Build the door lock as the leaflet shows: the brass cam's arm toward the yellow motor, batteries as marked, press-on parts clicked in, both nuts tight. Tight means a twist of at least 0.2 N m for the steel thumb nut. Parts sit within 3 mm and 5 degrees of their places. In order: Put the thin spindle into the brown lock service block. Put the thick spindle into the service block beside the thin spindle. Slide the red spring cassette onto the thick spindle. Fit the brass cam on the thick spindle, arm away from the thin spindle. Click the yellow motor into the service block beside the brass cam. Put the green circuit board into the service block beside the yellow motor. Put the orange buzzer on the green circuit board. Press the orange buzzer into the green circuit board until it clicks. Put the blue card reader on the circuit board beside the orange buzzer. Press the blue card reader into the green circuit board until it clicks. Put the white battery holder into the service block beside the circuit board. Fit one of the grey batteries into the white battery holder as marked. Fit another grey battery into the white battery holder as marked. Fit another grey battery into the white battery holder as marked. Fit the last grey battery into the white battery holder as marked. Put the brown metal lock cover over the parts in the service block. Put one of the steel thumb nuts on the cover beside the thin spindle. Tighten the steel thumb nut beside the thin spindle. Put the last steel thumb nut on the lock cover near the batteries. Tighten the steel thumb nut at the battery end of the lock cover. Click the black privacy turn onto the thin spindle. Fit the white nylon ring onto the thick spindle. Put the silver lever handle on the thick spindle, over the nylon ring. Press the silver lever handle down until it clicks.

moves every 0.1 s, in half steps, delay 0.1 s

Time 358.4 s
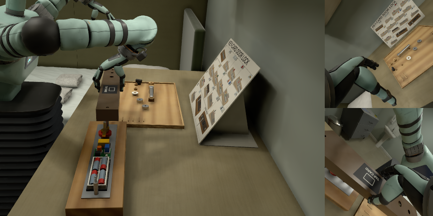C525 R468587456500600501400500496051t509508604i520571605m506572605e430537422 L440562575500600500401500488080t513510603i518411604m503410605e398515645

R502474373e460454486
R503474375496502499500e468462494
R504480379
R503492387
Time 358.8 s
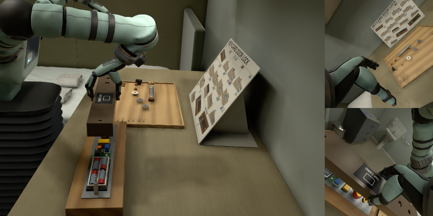C525 R469583429500600500400500497051t509508604i520571605m506572605e422530419 L440562575500600500401500488080t513510603i518411604m503410605e398515645

R501524413
R500558443
R499576473
R499578492
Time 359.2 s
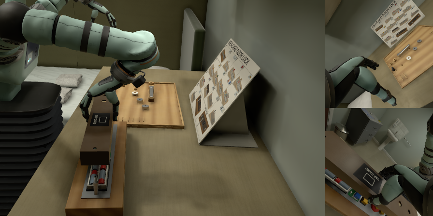C525 R469594415500600499400500497051t509508604i520571605m506572605e422535417 L440562574500600500401500488080t513510603i518411604m503410605e398515645

R497558499
R496534501
R495512504
R497500503
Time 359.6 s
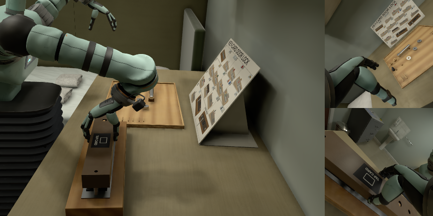C525 R469604415500600499400500497051t509508604i520571605m506572605e423539416 L440562575500600500401500488080t513510603i518411604m503410605e398515645

hold
hold
hold
R496494501
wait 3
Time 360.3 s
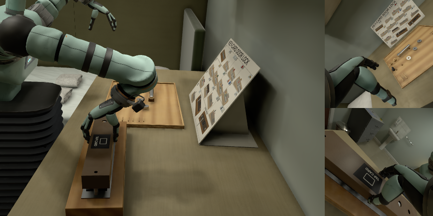C525 R469604415500600499400500497051t509508604i520571605m506572605e423540416 L440562575500600500401500488080t513510603i518411604m503410605e398515645

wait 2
R497492503
R497490503502502499500
hold
R497496503
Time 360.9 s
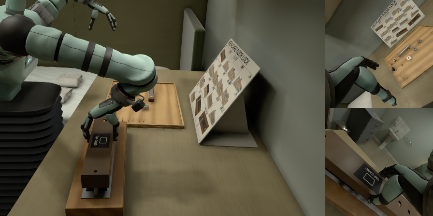C525 R469604415501600500400501498051t509508604i520571605m506572605e423539416 L440562575500600500401500488080t513510603i518411604m503410605e398515645

R497498503
R496500501
R496500501
R496500501
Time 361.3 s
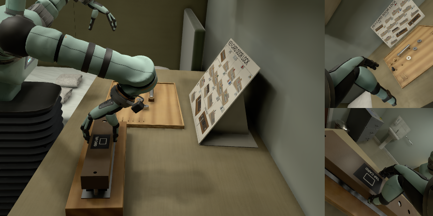C525 R469605415500600500400500498051t509508604i520571605m506572605e423540416 L440562575500600500401500488080t513510603i518411604m503410605e398515645

hold
R499496503
hold
hold
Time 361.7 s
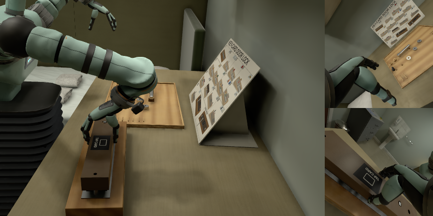C525 R469605415500600500400500498051t509508604i520571605m506572605e423540416 L440562575500600500401500488080t513510603i518411604m503410605e398515645

hold
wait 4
R496494506
hold
hold
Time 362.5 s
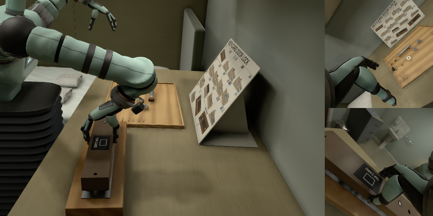C525 R469605416501600500400501498051t509508604i520571605m506572605e423540416 L440562575500600500401500488080t513510603i518411604m503410605e398515645

hold
R496506501
R496518501498500501500
R497516503
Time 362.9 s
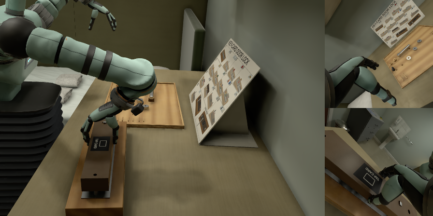C525 R469607416501600499400500498051t509507604i520571605m507572605e424541416 L440562575500600500401500488080t513510603i518411604m503410605e398515644

R498518501
hold
R500514500
hold
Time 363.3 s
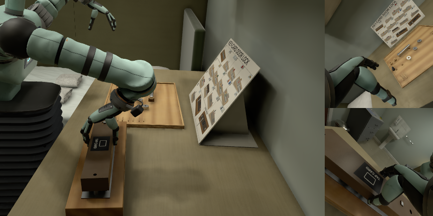C525 R469607416501600499400500498051t508507604i520570605m507571604e424541416 L440562575500600500401500488080t513510603i518411604m503410605e398515644

R497512499500500500500
hold
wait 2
R499500498
R499490498
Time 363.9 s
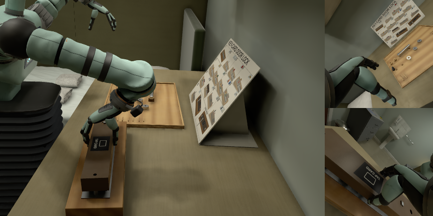C525 R469607416501600499400501498051t508507604i520570605m507571604e424541416 L440562575500600500401500488080t513510603i518411604m503410605e398515644

R498482501
R496474501
R495472504
R495476504
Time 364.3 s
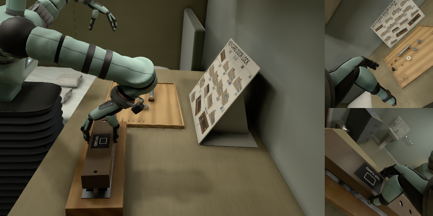C525 R469604416501600499400501498051t508507604i520570605m507571604e423540415 L440562574500600500401500488080t513510603i518411604m503410605e398515645

R497484503
hold
R498494501
hold
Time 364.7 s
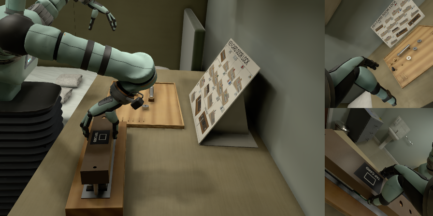C525 R469603416500600499400500498051t508507604i520570605m507571604e423539416 L441562574500600500401500488080t513510603i518411604m503410605e398515644

hold
R497494503
hold
hold
R498504501499502503500
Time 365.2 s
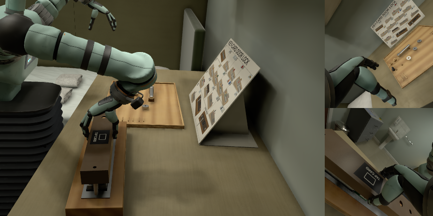C525 R469602416500600499400500498051t508507604i520570605m507571604e423539416 L440562575500600500401500488080t513510603i518411604m503410605e398515645

R498510501499502504500
R498506501
R498500501
R499498503500500500500
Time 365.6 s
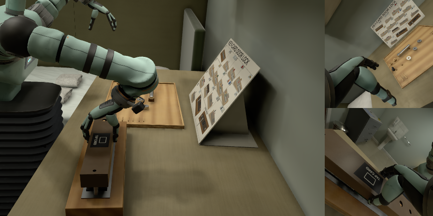C525 R469605415498600499400498499051t508507604i520570605m507571604e424540416 L441562574500600500401500488080t513510603i518411604m503410605e398515645

R497500503
R497502503
R496500501
R498498501
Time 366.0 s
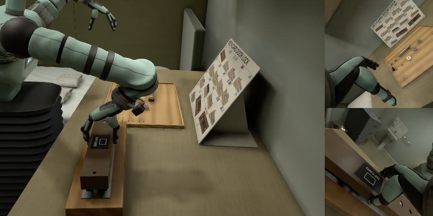C525 R469606416498600499400498499051t508507604i520570605m507571604e424541416 L440562575500600500401500488080t513510603i518411604m503410605e398515645

hold
R497494503
hold
hold
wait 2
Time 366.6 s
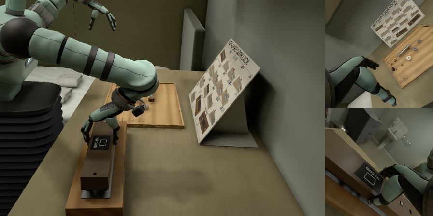C525 R469606416498600499400498499051t508507604i520570605m507571604e424541416 L440562575500600500401500488080t513510603i518411604m503410605e398515645

R497508503
R497518503
R496516501
R496508501
